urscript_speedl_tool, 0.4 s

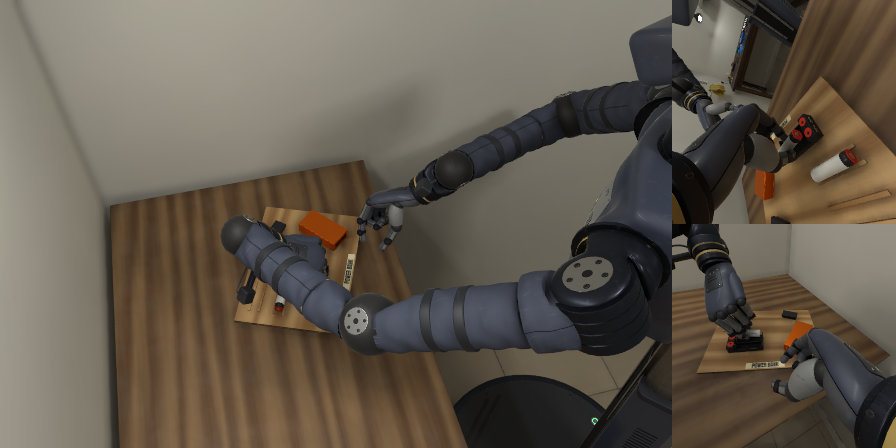R 63 1115 850, -28 83 -48, -86 0 51, 15, tips 15 25 124, 16 68 125, 6 44 74, -10 40 66, -22 39 59. L -67 1143 787, 5 93 37, -99 0 13, 5, tips 15 -34 124, 15 -62 125, 7 -44 67, -10 -42 59, -22 -41 54. Base. Camera 1192, -1 78 63, 100 1 0

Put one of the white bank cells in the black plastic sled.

speedl(in_tool([0.000, 0.000, 0.000, 0.00, 0.00, 0.00]), a=5) # right
rq_move(213) # right
set_thumb([0.000, 0.000, 0.000]) # right
set_index([0.000, 0.000, 0.000]) # right
set_middle([0.000, 0.000, 0.000]) # right
set_ring([0.000, 0.000, 0.000]) # right
set_little([0.000, 0.000, 0.000]) # right
speedl(in_tool([-0.007, 0.001, 0.017, 0.00, -0.05, 0.00]), a=5) # left
rq_move(255) # left
set_thumb([0.000, 0.000, 0.000]) # left
set_index([0.000, 0.000, 0.000]) # left
set_middle([0.000, 0.000, 0.000]) # left
set_ring([0.000, 0.000, 0.000]) # left
set_little([0.000, 0.000, 0.000]) # left
set_base([0.000, 0.000, 0.000])
